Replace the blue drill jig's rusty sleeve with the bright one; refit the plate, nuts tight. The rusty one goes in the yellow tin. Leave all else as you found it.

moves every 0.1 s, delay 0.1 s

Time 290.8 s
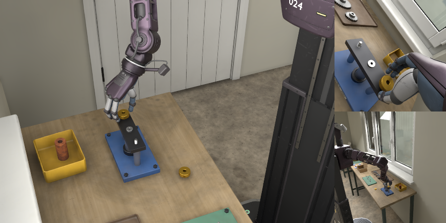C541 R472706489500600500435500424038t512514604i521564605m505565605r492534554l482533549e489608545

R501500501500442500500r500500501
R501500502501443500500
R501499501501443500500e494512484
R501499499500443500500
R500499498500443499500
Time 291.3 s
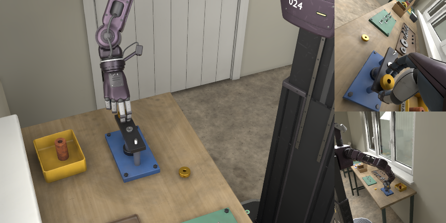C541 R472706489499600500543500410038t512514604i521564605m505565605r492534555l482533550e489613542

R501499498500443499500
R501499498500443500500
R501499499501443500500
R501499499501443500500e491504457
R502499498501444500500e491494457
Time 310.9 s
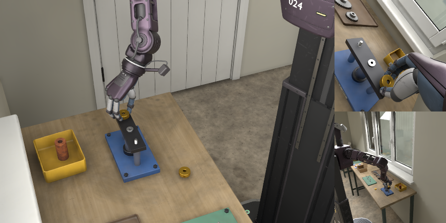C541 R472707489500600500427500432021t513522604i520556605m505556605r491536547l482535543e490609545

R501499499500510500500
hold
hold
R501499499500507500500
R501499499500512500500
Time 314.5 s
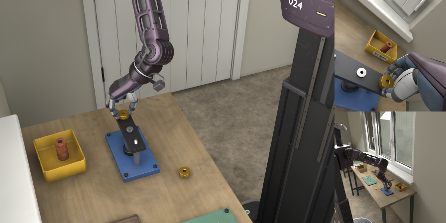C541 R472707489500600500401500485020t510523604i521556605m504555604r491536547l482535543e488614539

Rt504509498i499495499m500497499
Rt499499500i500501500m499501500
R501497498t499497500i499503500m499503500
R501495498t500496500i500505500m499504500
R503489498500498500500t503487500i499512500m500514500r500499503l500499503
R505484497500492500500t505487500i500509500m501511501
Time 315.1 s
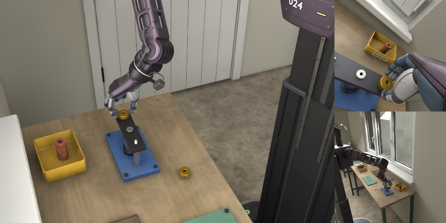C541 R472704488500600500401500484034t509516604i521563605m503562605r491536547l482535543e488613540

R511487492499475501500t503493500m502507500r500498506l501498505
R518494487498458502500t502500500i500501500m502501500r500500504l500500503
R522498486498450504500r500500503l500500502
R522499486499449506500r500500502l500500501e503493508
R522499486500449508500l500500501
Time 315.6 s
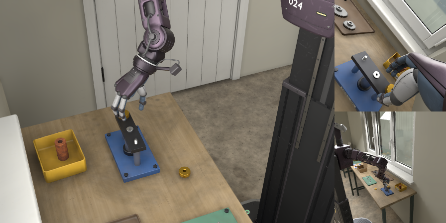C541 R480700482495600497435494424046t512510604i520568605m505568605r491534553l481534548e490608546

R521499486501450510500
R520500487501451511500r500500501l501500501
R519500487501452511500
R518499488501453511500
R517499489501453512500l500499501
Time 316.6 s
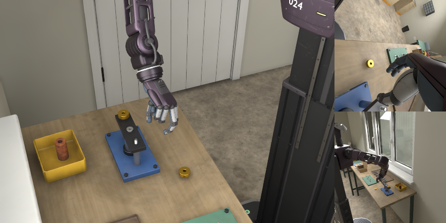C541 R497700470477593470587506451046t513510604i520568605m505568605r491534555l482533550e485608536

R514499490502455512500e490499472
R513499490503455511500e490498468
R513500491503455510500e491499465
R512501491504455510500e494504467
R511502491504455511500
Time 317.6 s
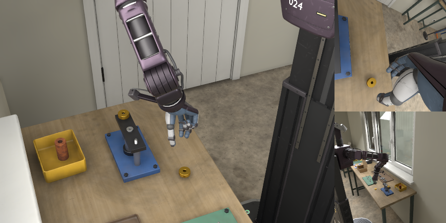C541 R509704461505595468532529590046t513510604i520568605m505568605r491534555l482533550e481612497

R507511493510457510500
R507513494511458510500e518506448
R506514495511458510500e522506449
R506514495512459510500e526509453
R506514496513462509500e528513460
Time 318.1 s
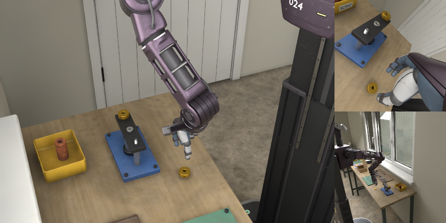C541 R512711459504600492454509588046t513510604i520568605m505568605r491534555l482533550e492616471

R504508497508477506500
R502503499503492502500
hold
R501500501500500500500
R501503500
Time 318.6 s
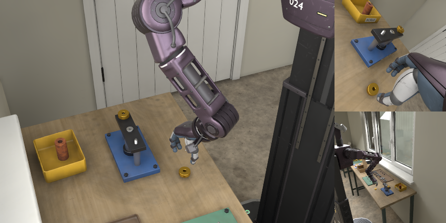C541 R512713458500600500436500577046t513510604i520568605m505568605r491534555l482533550e497618465

R502522499
R502540499
R502538500e514532505
R501526500e509525509
R501512500
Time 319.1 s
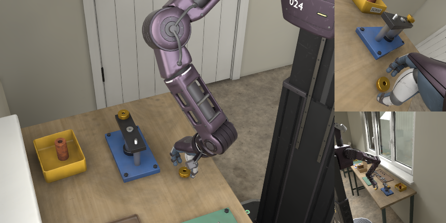C541 R513728458500600501436500577046t513510604i520568605m505568605r491534555l482533550e502631467

R501504501
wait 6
R501500500
hold
hold
hold
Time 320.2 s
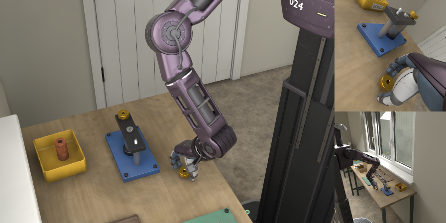C541 R513729458500600500436500577046t513510604i520568605m505568605r491534555l482533550e502632467

Rt500512500i500488500m500488500
hold
Rt500511500i500487500m500488500
Rt500508500m500495500
Rt500503499i499497499m500499499
Rt501514496i498494497m500495497r500500499l501500498
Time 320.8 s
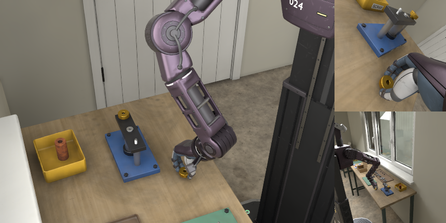C541 R513729458500600500436500577024t512519605i521556606m505556606r491534555l482533550e502632467

Rt503523492i498489496m500490496r500500498
Rt503525491i498487496m500489496
R501492500500499500500t503525491i498485496m500487496r500500498l501500498
R500478500500497500500m499487495r500500498
R497464500500492500500r500500498l501500498
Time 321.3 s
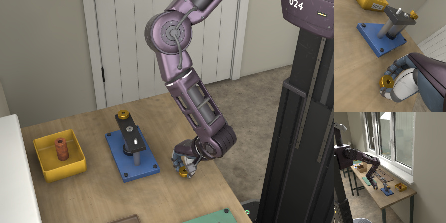C541 R513728458500600500436500576022t513522604i520556605m505556605r491534553l482533548e502631467

R495453501500487500500r500500498l500500498
R492448502500482500500e482452495
R487448503500479501500r500500498l500500498e486446493
R476458505501476501500e482459512
R462476508501471500500t502525491m501488495r500501498l500501499e473478541
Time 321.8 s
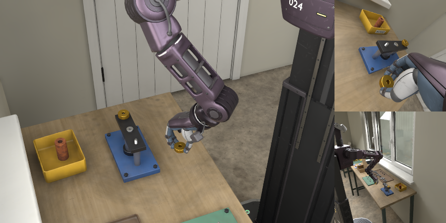C541 R507702459500600499415500553021t513522604i521556606m504556605r492534550l482533545e491606468

R451491511500468500500e471493561
R447498512500467500500e475496569
R456503510500473500500e484500560
R473509506500483501500r500501499l500501499e493508540
R488510502500492501500e499512520
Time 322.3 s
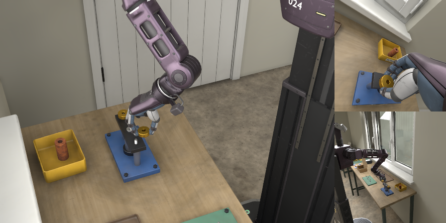C541 R485699464501600500400501507022t513521604i521556606m505556605r492535548l482534544e480603493

R497505500500497501500
R500501500
hold
hold
hold
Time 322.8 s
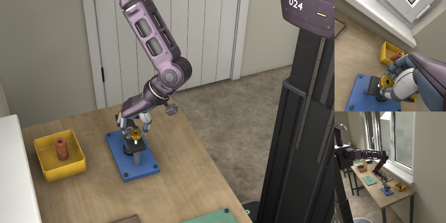C541 R482702465500600500400500500022t513521604i521556606m505556605r492536548l482535543e480606498

R501501500
R501503500e501507505
R501503499e501508507
R501502499e501507505
R501501499e500503504
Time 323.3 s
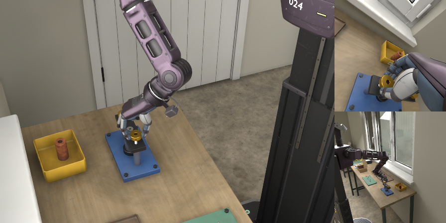C541 R482703465500600500400500500022t513521604i521556606m505556605r492536548l482535543e480608500

R502501500
R502500501
R501500502
R500500501
R500500500
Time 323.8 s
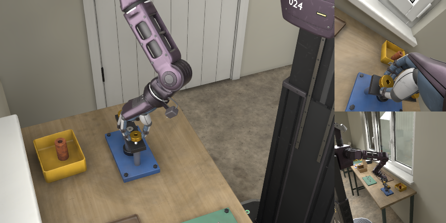C541 R482704465500600500400500500022t513521604i521556606m505556605r492536548l482535543e480609501

R501501499
hold
R501501500
hold
hold
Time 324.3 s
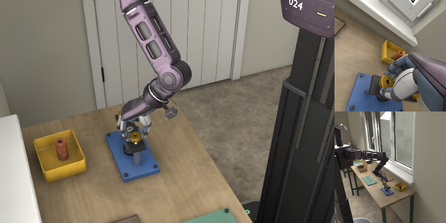C541 R481704465500600500400500500022t513521604i521556606m505556605r492536548l482535543e480610501

hold
R501501500
R501503500500504500500
R501503500500523500500
R501501500500544500500e505509479
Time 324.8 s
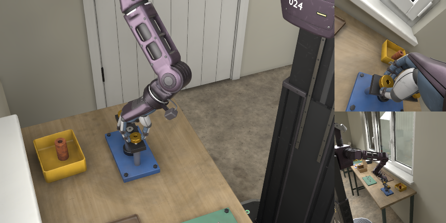C541 R481705465500600500400500506022t513521604i521556606m506556605r492536548l482535543e481611499

R501500500500555500500e506500465
R501500500501557500500e506492463
R501500500501557500500e506494471
R501500500500558500500e505498481
R501500500500557500500e504503491
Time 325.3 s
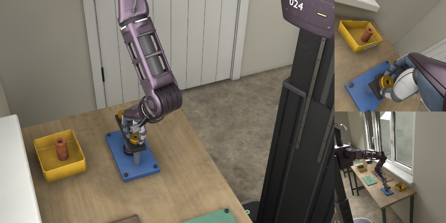C541 R481705465500600500451500587022t512521604i521555606m506556605r492536548l482535543e484610484

R501500501500557500500e503506496
R502500500500557500500t505525491r500501499
R502500500500557500500e499509510
R501500500499557500500
R501500500499557500500
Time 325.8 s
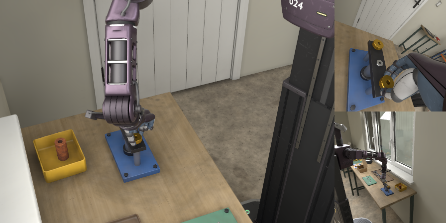C541 R482705465500600501551500586022t512521604i521555606m506556605r492536547l482535543e484614487

R501500500499557500500
R501500500500557500500
R501500500500556500500
R501500500499557500500
R501500501499557500500t505526491i497486495
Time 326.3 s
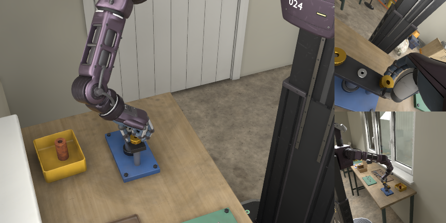C541 R482705465500600501600500499022t512521604i521555606m506556605r492536547l482535543e482616505

R501500501499556500500
R501500500500557500500
R501499500500557501500
R501500501499557501500
R502499500499557501500
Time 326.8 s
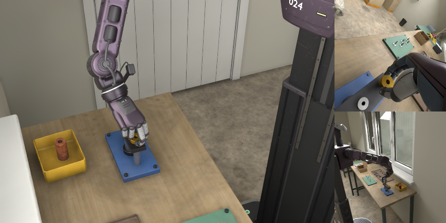C541 R481705465500600501550501413022t514521604i520556606m505556605r492536547l482535543e483612526

R502499499499557500500e495479498
R502499498498557500500e497491495
R502499499500557501500e503509505
R502499500501557500500t502526490m499490496e509526511
R502499500501556500500
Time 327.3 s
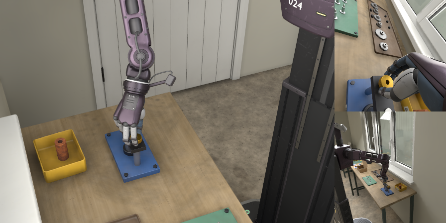C541 R481705464500600499459499409022t515520605i520555605m505555605r492536547l482535543e482609526

R502499500501556500500
R502500500500557500500e502523475
R502500499500556500500t501525491e500517464
R503500499501550500500e493495444
R502500499501544500500e490476434
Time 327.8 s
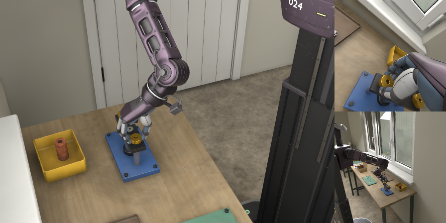C541 R482706465501600499400501499021t514522604i520556606m504556605r492536547l482535543e483620511

R501499500501536501500e495477445
R501498500501521501500
hold
hold
hold
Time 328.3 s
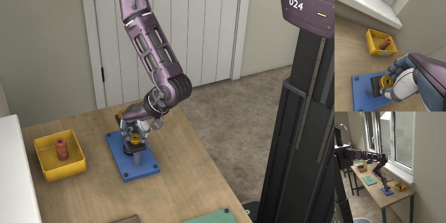C541 R482705465500600500408500540021t513522604i520556606m504556605r492536547l482535543e482614497

R501499500500499500500t501517495i499490497m500492497
R501499500500497500500t500504499i500498499m500498499
R501499500500493500500t500499500i500502500m500502500e499497500
R501499500500487500500t500497500i499504500m500504500
R501500500500470500500t499495500i499507500m500507500r500500501l500500501e497497520
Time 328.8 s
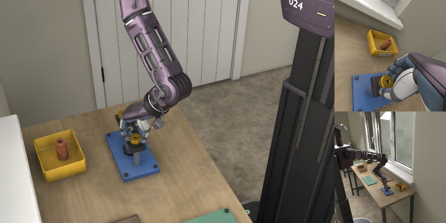C541 R482705465500600500406500533025t514519604i521558606m504557605r492536547l482535543e482613497

R502500500500453499500t499493500i500507500m501508500r500499504l500500502e498502543
R502500500499444500500t499495500m501505500r500499503l500499502e501504558
R501499501499442500500t499498500r500498505l501498505e505502561
R501499501499443500500r500500503l500499503e509500558
R501499500499442501500t500501500i500499500r499500503l500500503e509496546
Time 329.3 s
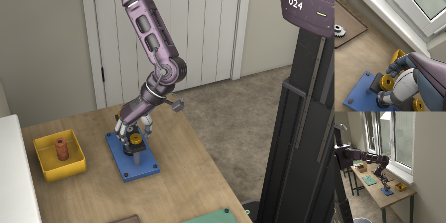C541 R482706465501600501414501449039t513513604i520565606m505565605r492535552l482533547e483614523

R501499499499442501500r500500502
R501499499499442500500
R500499499499442500500l501500501
R500499500500443500500r500499501
R500499500500442500500e494498477
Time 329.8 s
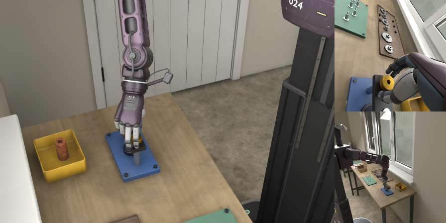C541 R482706465500600500491500400038t513514604i520564606m505565605r492535554l482533549e483609528

R500499499500442500500l500500501e497508477
R501500500501443500500e499515475
R501500501501444500500
R502499501501443500500
R502499499501443500500
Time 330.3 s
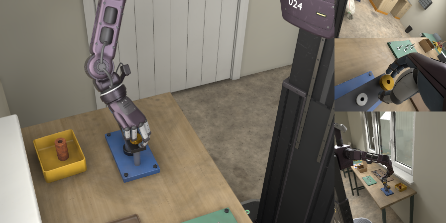C541 R481706465500600499582500442038t513514604i520564606m505565605r492534555l482533550e481612514

R502499498501443500500
R502499499500443500500
R502499499500443500500
R502499500500443500500e506496464
R502499499500444501500
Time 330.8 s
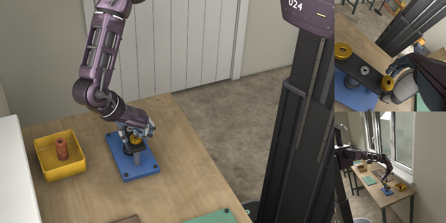C541 R481706465500600500586500551038t513514604i520564606m505565605r492534555l482533550e484614489

R502500499500443501500
R502500499501443500500
R501499500501443500500
R501499500500444501500
R502499500500443501500e500488494
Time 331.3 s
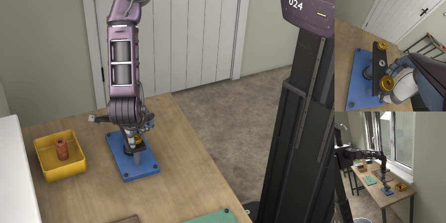C541 R481705465500600500499500600038t513514604i520564606m505565605r492534555l482533550e485608479

R502499500500444500500
R501500500500444500500e496494507
R501500499500443500500e493501519
R501499500499448501500e491504529
R501499500499467501500
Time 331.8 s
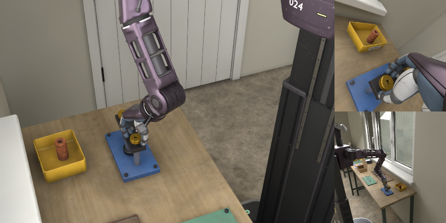C541 R482706465501600501413500550038t513514604i520564606m505565605r492534555l482533550e483606485

Re498503509
R501500498500498500500
hold
hold
Rt500506500i500493500m500494500
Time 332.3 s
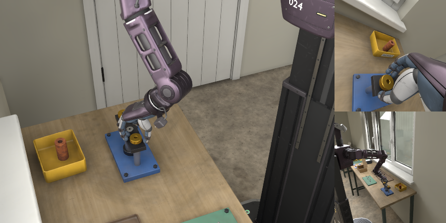C541 R482706465500600500405500531038t513514604i520564606m505565605r492534555l482533550e482607487

Rt500512500i500488500m500488500
R501499500t500507500i500494500m500493500
Rt501507499i499497499m500498499l500500499
Rt501516495i498493497m500495497r500500498l500500498
Rt502525491i498488496m500490496
R501499500500504501500i498487496m500490496r500500497l501500498
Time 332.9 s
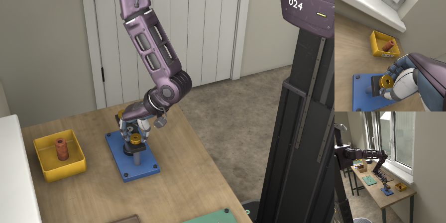C541 R482706465500600500405500532023t513522604i520557605m505557605r492534554l482533549e482607487

R500499500500522501500t503525491i498485496m500488496l501500498
R500499500500542500500r500500498
R500499501500552500500i498486496r500500498l500500498
R501499501500555500500t504526490r500500498e504506491
R501499501500555500500e504503490
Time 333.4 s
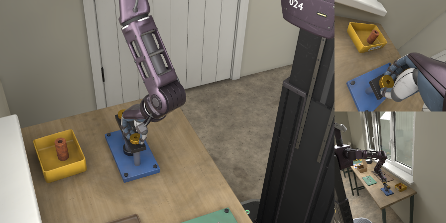C541 R482706465500600500440500580022t512521604i520556605m506556605r492534551l482533546e484611485

R501499500500555500500i498487496m499490496r500500498l500500498e503502492
R501499500500554500500
R501499501500554500500
R501499501500554500500
R502499501500554500500m500489495r500501499l500501499
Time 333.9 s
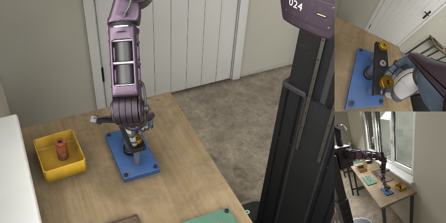C541 R481706465500600500535500594022t511522604i520556606m505556605r492533549l482533544e485615486

R502500501500554500500
R501500501500555500500
R501499501500554500500e496501530
R502499501500554500500m500489496r499501499l500501500
R502499500499554500500
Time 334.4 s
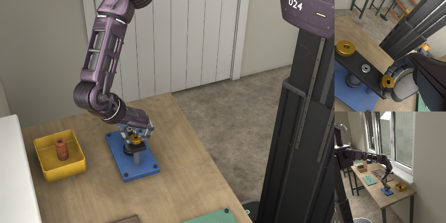C541 R481706465500600501598500522022t511522604i520556606m505557605r492534548l482534543e483617500

R502499500499554501500
R502499500500554501500
R501499500500554500500
R501499500499554500500
R501499500499555500500t506525490i498486495r500501500
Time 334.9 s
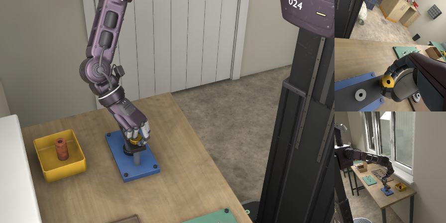C541 R481706465500600501572500430022t512522604i520556606m505557605r491535547l482535543e483614522

R502499500500554501500
R502499498500554500500
R502499497498554500500e493480489
R502498498499554501500e498496495
R502499499501554501500e504513505
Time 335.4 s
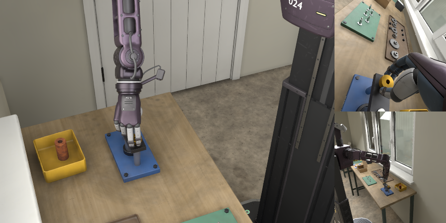C541 R481706464501600498480499402022t513521604i520555605m505555605r491536547l482535543e481607525

R502499500501553500500e508525508
R502499500501553500500
R501499500501554500500
R502499499501554500500t502526490m500491496e501520473
R502499499500553500500e499513464
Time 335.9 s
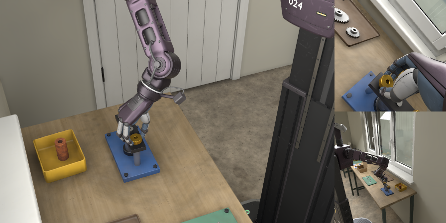C541 R481706465501600500411500454022t514521604i521556605m505555605r491536547l482535543e484617523

R503500498500550500500e494495444
R502500499501547500500e493479434
R500498499501534501500e497481450
R500498500501516501500
hold
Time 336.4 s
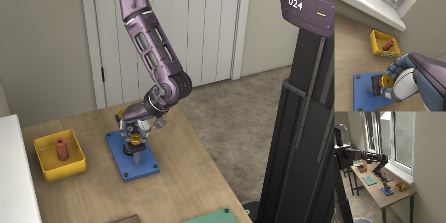C541 R482706465500600500408500539022t512522604i521556605m505557605r491536547l482535543e482615497

Rt504521493i498488496
Rt504523492
R501499500500498500500t501512497i499494498m500495498
Rt499500500i500501500m500501500
R501499499500495500500t499498500i500503500m500503500
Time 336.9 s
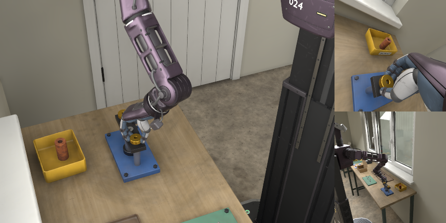C541 R482706465500600500408500539023t513521604i521556605m505556605r491536547l482535543e482614497

R501499499500491500500t500497499i500504500m500505500
R501499500500477500500t500493500i499507500m500508500r500500501l500499502
R501500500500458500500r500499503e497499533
R502500500500446500500t500496500m500503500l501498504e499503553
R502500501499443500500t500499500r500499505l500500503e504504561
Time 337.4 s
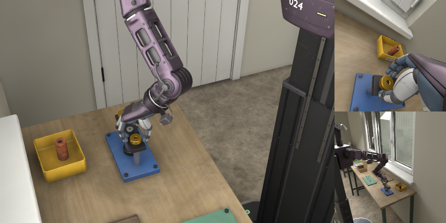C541 R481706464500600500400500506037t512514604i520564605m505565605r491535548l481534544e481613503

R501499501499443500500t500501500l500500503e508501560
R501499500500442501500r500500503e509497552
R501499499499442501500
R500499499499443500500r500500502l501500501
R500499499500443500500
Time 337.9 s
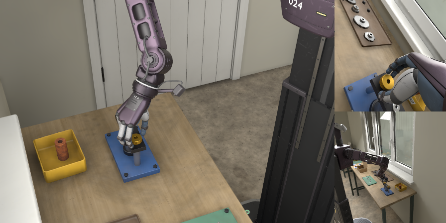C541 R482706465500600500453500412038t512514604i520565605m505565605r492535554l481534548e483611529

R500499499500443500500
R501499500500442500500r500499501l500499501e494495480
R501499500500442499500
R501500500501443499500e499513477
R501500500500443500500
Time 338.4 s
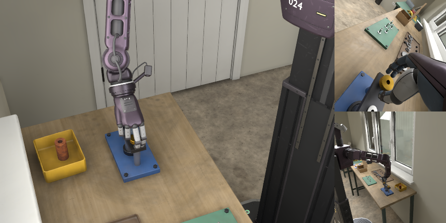C541 R482706465500600499553500415038t512514604i520565605m505565605r492534556l482533550e481610519

R501500501501443500500
R502499500501444500500
R502499498501444500500
R502499499500443500500
R502499499500443500500
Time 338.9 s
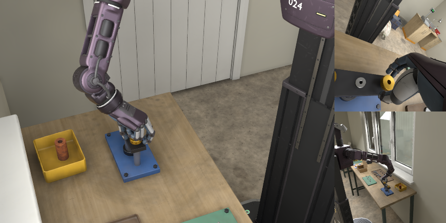C541 R481706465500600500600500503038t512514604i520565605m505565605r492534556l482533550e482615498

R502499499501443500500
R502499499501443500500
R502499499500443500500e505490472
R502500500500443500500
R502499500500443501500
